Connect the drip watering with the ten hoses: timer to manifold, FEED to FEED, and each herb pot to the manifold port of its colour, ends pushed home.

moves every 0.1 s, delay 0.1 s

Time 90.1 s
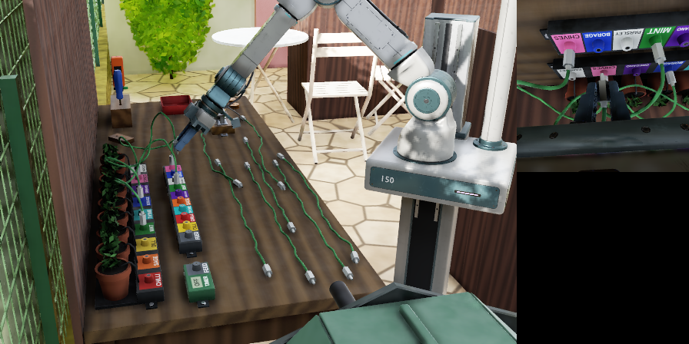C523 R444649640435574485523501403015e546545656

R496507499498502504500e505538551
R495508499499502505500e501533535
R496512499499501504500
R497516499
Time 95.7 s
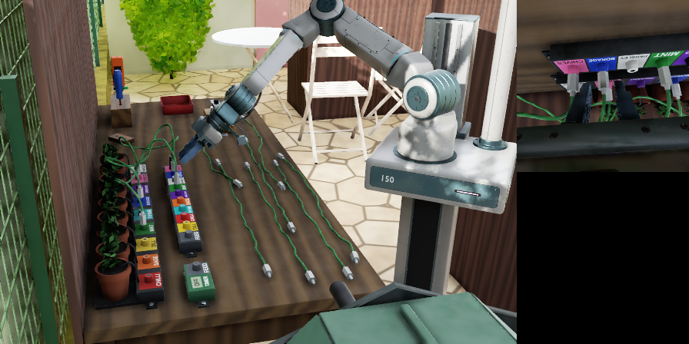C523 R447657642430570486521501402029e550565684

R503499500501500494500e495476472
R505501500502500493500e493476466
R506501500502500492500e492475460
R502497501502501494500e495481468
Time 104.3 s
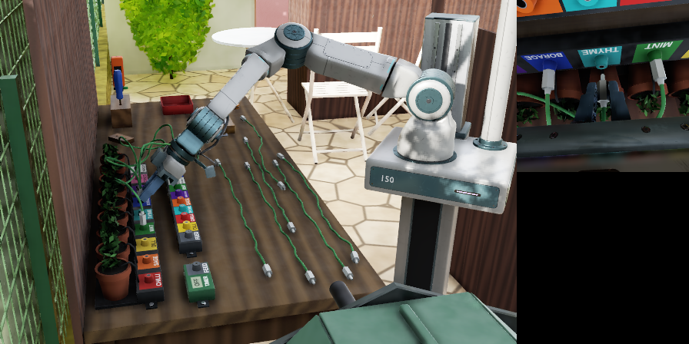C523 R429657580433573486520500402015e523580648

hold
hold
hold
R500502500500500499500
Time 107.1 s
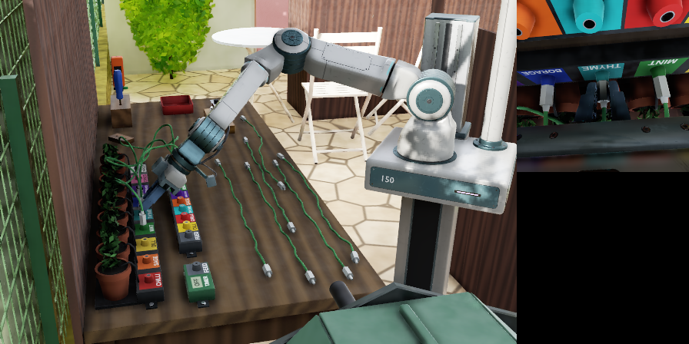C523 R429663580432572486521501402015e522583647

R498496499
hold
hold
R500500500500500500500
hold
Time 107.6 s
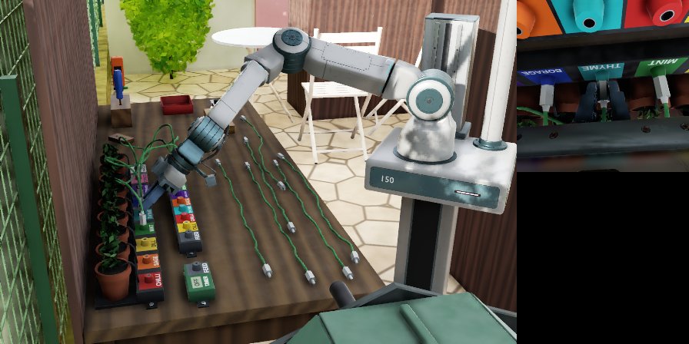C523 R429663580433573486521501402015e522583647

hold
hold
R500500500500500500514
hold
hold
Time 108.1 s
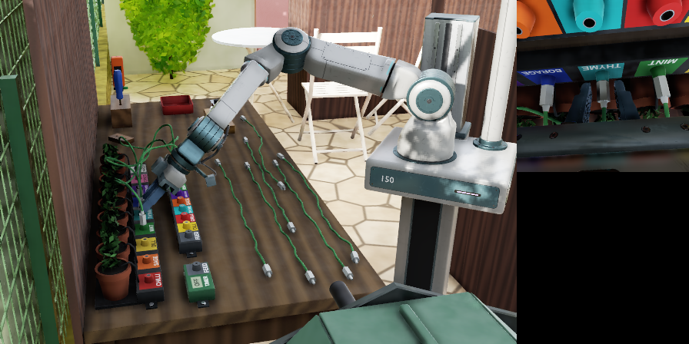C523 R429663580433573486521501402029e522583647

hold
R501500500500500501500e501494497
Re502483487
R500500499500500501500e504474478
Re505472473
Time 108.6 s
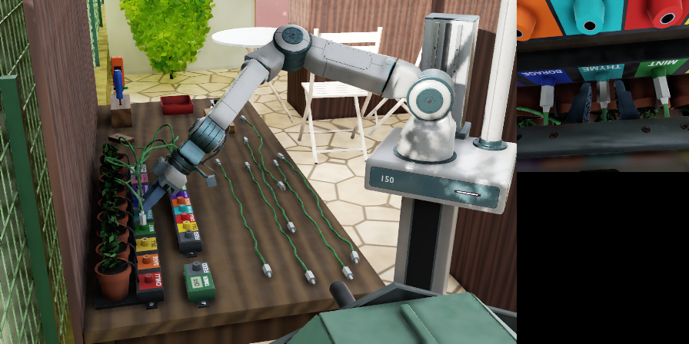C523 R429663580432572486521501402029e522580645

Re506474471
Re506477470
R501500500e507479469
Re507482468
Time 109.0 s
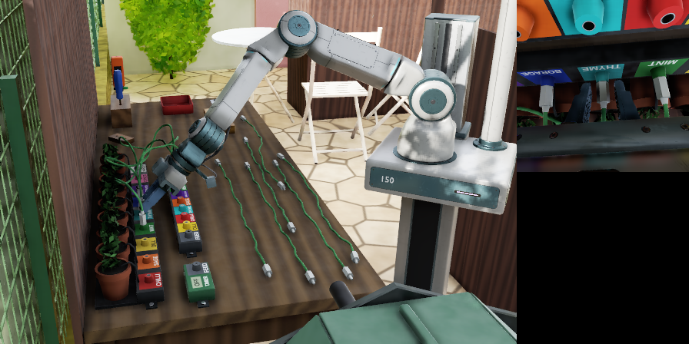C523 R429663580432571486521501402029e524569633

Re507485469
R500500501e507488470
Re507491473
Re506494475
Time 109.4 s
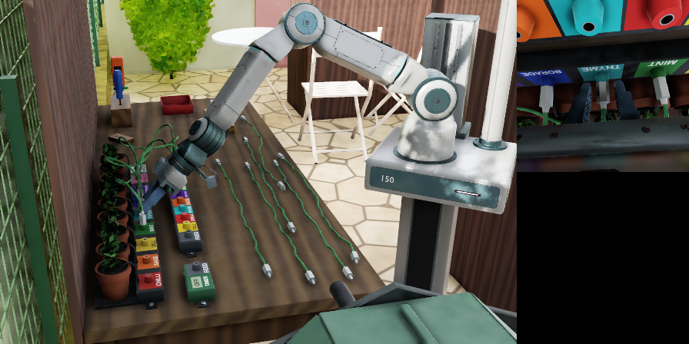C523 R429663580432571486521501402029e527563620

Re505496478
Re505497482
Re504498485
Re503498487
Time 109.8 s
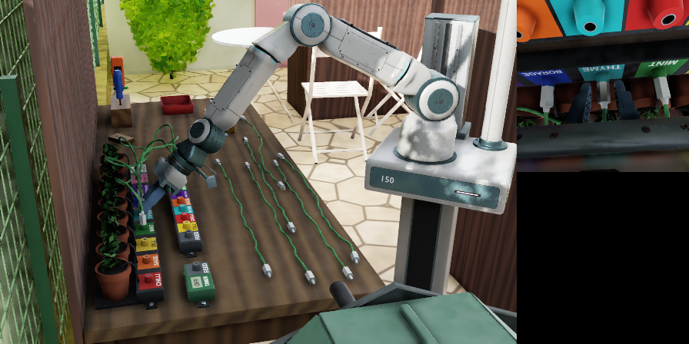C523 R429663580432571486521501402029e529560611

R505493501
R512483503
R522472505
R529467506500499499500
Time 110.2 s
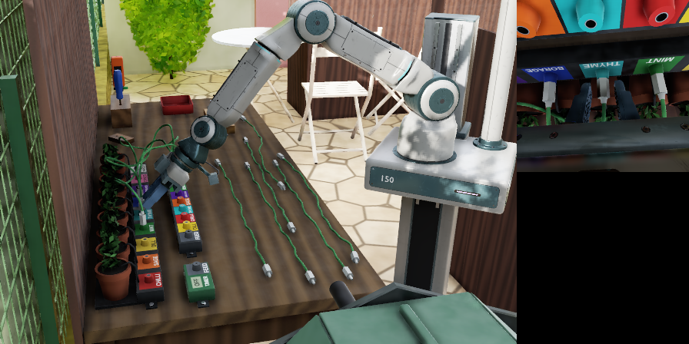C523 R431659580432572486521501402029e532556608

R533465507502496495500
R536466508503492489500
R536468510505489485500
R535470517506486482500e531478485
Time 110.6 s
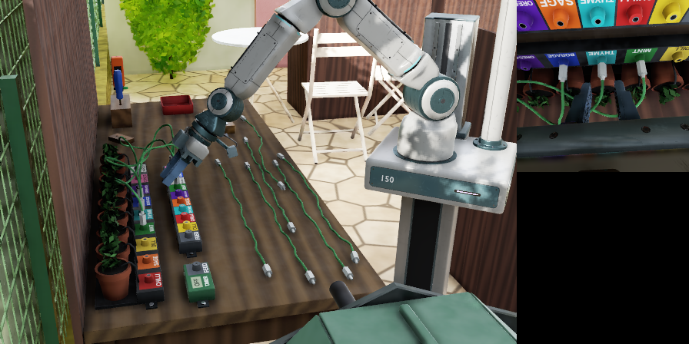C523 R445645583438577483527501404029e545541607

R529477530508485480500e517487499
R521486544510485480500
R513495550511485481500
R508501552511485482500
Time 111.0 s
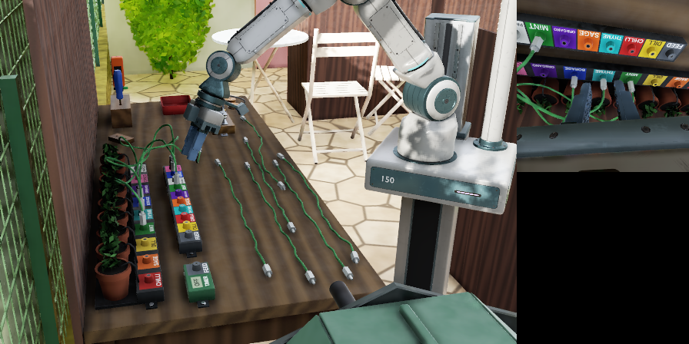C523 R458635594464592482547501412029e553534605

R505504553512485483500
R503504554513485483500
R502505554514485484500
R500506554515485485500
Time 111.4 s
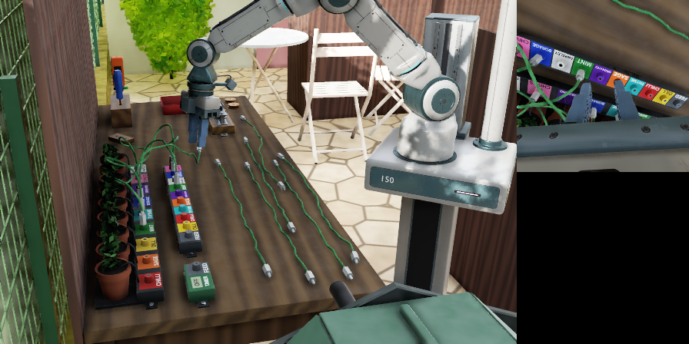C523 R461636617492600494565501424029e545541610

R499507553515485486500
R498508553516485488500
R496509554517485489500
R494509553518485489500
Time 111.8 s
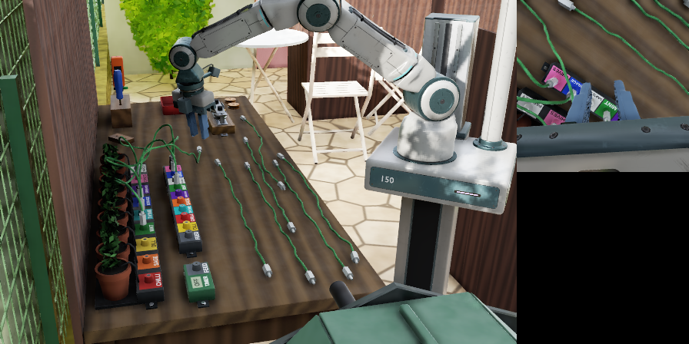C523 R461639640512598517581500441029e535551613

R492510553518485490500
R491512552518485492500
R490513547519485493500
R488513540519486494500
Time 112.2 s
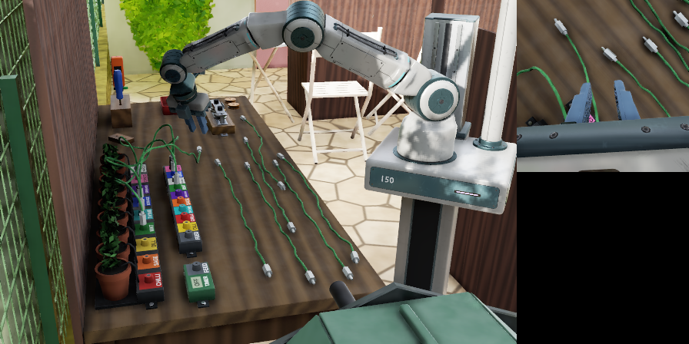C523 R458643663520587545592500460029e527563615

R487514529516488496500
R488514520511491498500
R492509511506495499500
R497504504
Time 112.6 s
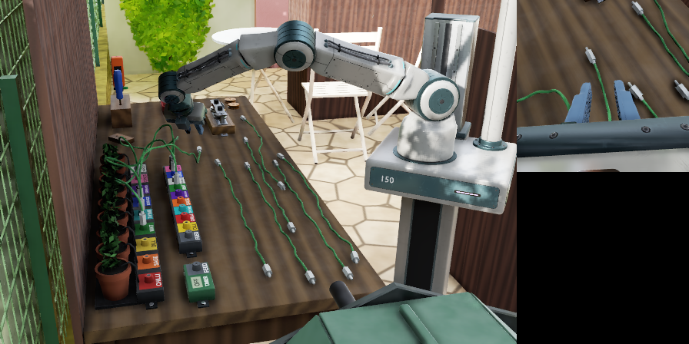C523 R453649677516573566597500477029e522574613

hold
hold
R500507511500497501500
R500515524501493501500
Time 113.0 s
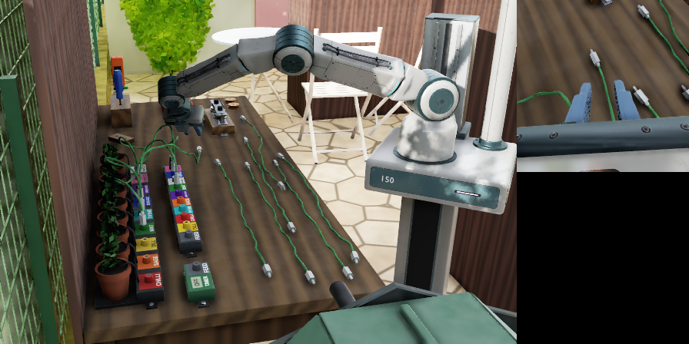C523 R452650678515572568598500478029e522576613

R501523534501487501500
R501527537501482500500e500499505
R502527535501482500500
R502527530501483501500
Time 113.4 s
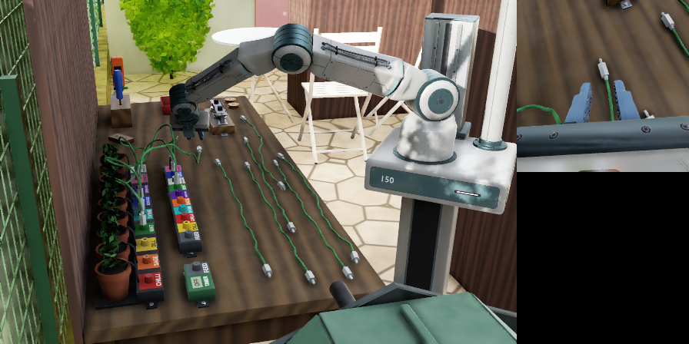C523 R453658691503571570600501495029e522576616

R501525523500488501500
R501521517500494500500
R501517510
R501513505500500500471
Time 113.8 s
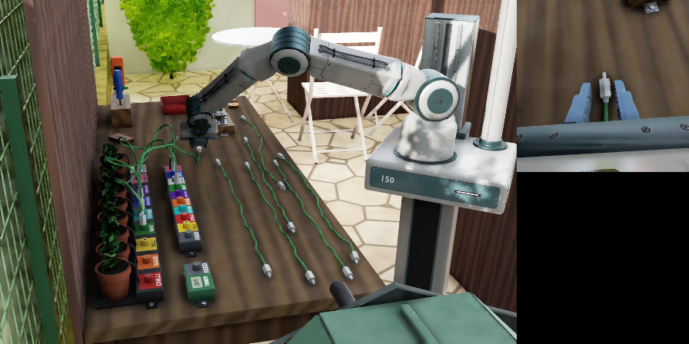C523 R453669701490570570599501513029e520579620

R500506502
hold
R500502501500500500500
hold
hold
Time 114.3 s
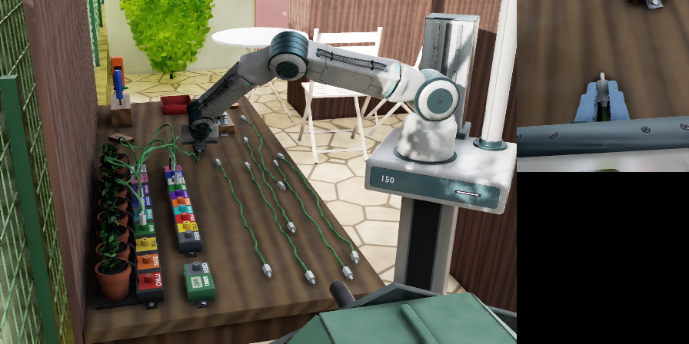C523 R454672703490570570599501513013e520581621

R501490499499501500500
R501478497498502499500
R504464489493507499500
R507459480488512499500
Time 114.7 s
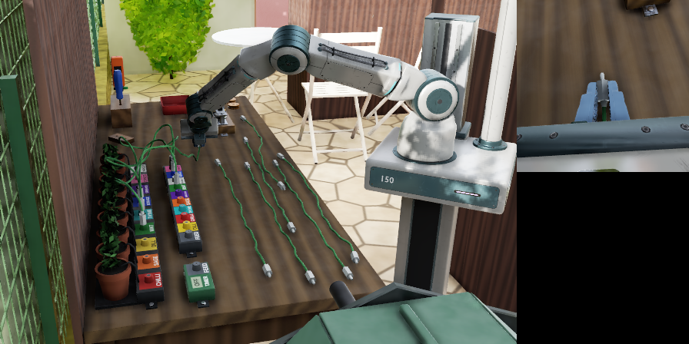C523 R454666702492572569599500511013e521577621

R509458469484515500500
R511463459481517500500
R512470450480518501500
R513478445480518502500
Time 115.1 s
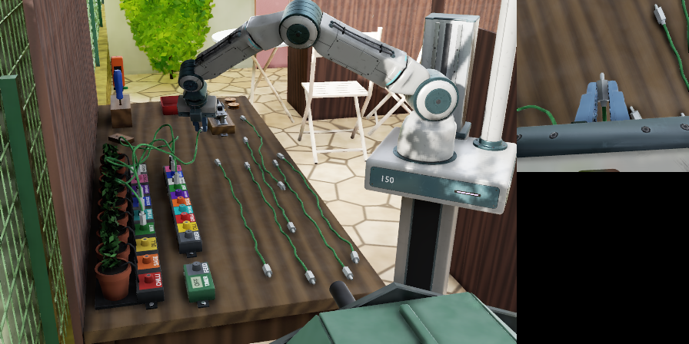C523 R458650688505586550599501488013e527562626

R513485441481518504500
R513489439481518505500
R512492439481518506500
R511494439482519507500
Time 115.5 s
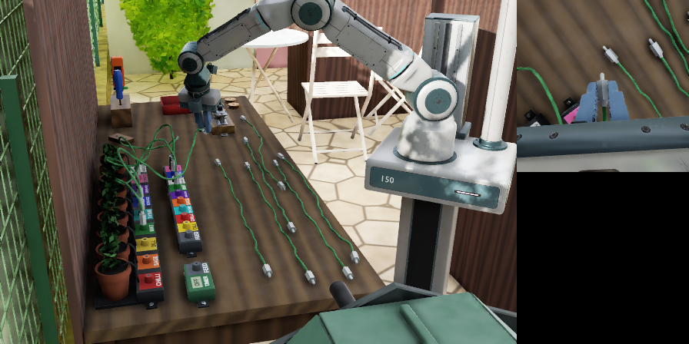C523 R463644663507597523593502463013e534552625

R511496439482519508500
R510497438483518509500
R509497439484518511500e523477489
R507498440485518512500
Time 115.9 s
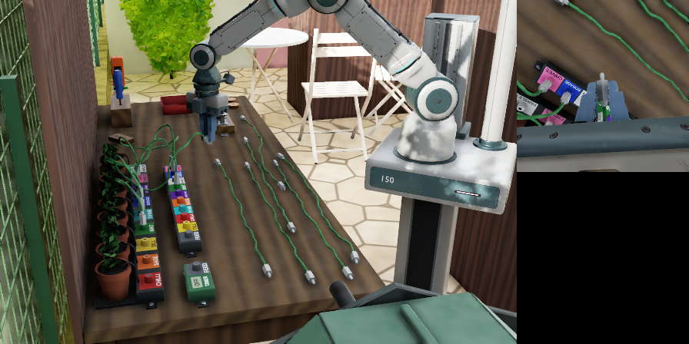C523 R467642637497600497579501439013e542541622

R506499441486517513500
R505499442487517514500
R503499442487517515500
R500499442488517515500
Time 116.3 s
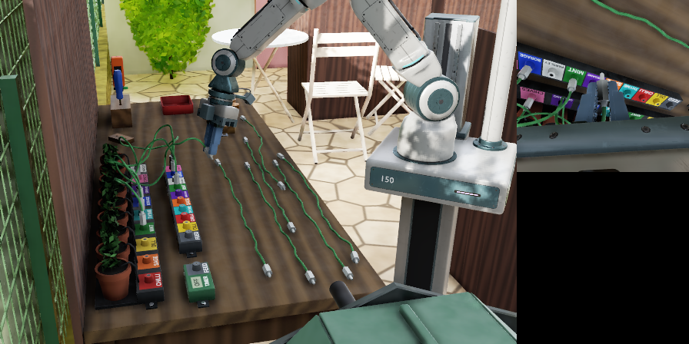C523 R468642612474595481560501420013e552533618

R492499444490518516500
R484501448491518517500
R472509463493517517500
R464518481494516516500
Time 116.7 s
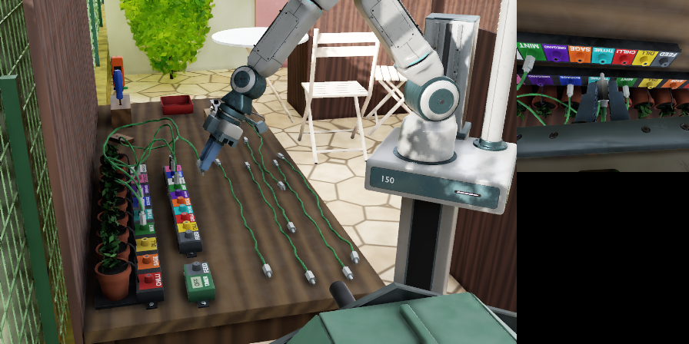C523 R464642588447582479537501407013e555531615

R469524493495513514500
R482527498497509511500
R493524499498505506500
R497520499
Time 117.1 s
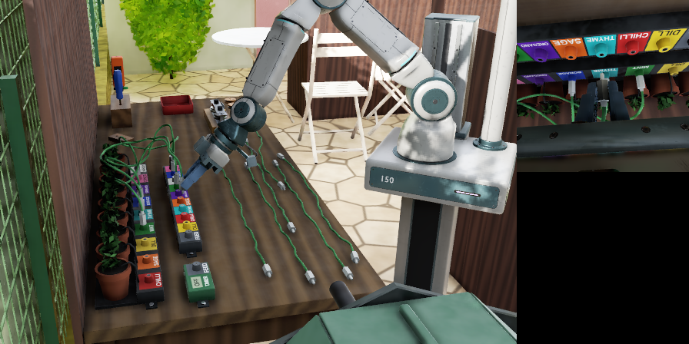C523 R453653585430570486521501402013e541543627

R498511501
R500504501
hold
R500500500
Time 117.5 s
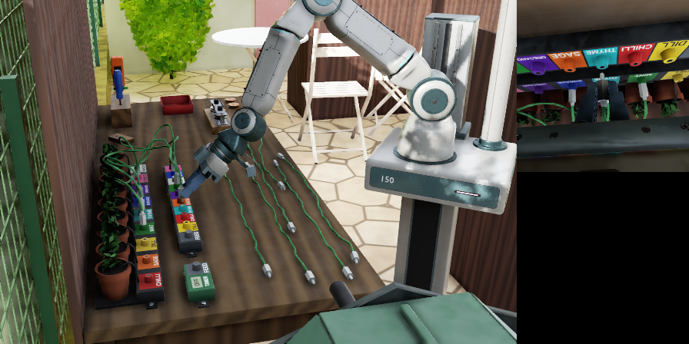C523 R453657585430570486520500402013e537548629

hold
hold
R500501500500499501500
R500503499
R500505499500499501500
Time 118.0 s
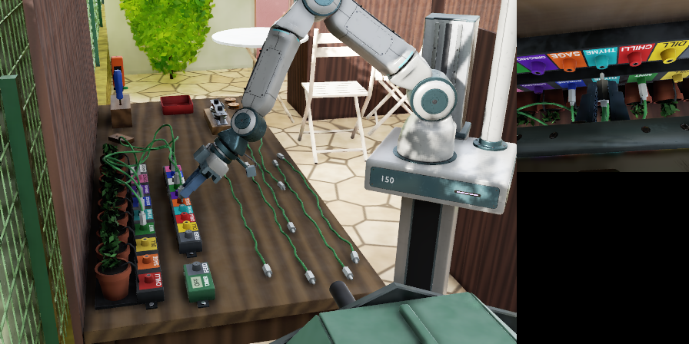C523 R453657585430569486520500402013e537548629

R500506499
R500506500
R500506501
R500505500
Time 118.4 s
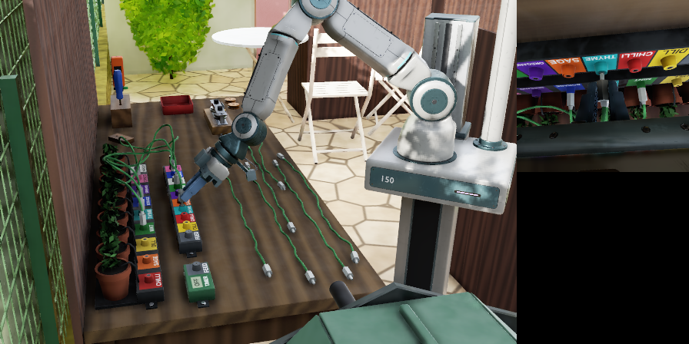C523 R453660585429569485521500402013e535550630

R500507500
R499509500
R499511500
R499511500
